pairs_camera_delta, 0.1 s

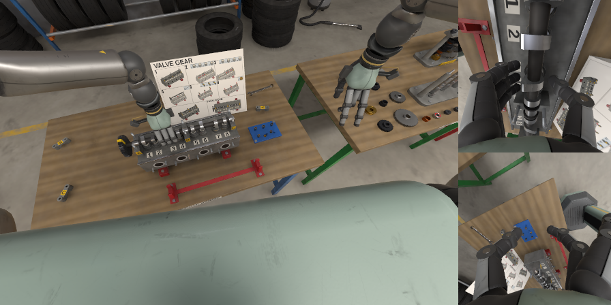R 381 -178 608, 0 45 89, -4 89 -45, 42, tips 0 -31 145, 23 102 129, 0 29 147, -23 102 129. L -248 -73 730, 4 49 87, -30 -82 48, 48, tips 0 33 145, 23 -32 146, 0 -32 147, -23 -32 147. Base. Camera 781, 0 -44 -90

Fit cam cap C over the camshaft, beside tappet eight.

R: position x=+0 y=+0 z=+0 rotation rx=+0.0 ry=+0.1 rz=+0.0 grip=+1 thumb thumb_x=+0 thumb_y=-1 thumb_z=+0 index index_x=+0 index_y=+0 index_z=+0 middle middle_x=+0 middle_y=+0 middle_z=+0 ring ring_x=+0 ring_y=+0 ring_z=+0 | L: position x=+0 y=-3 z=-8 grip=+1 thumb thumb_x=+0 thumb_y=+0 thumb_z=+0 index index_x=+0 index_y=+0 index_z=+0 middle middle_x=+0 middle_y=+0 middle_z=+0 ring ring_x=+0 ring_y=+0 ring_z=+0 | base forward=+0 left=+0 turn_left=+0.0
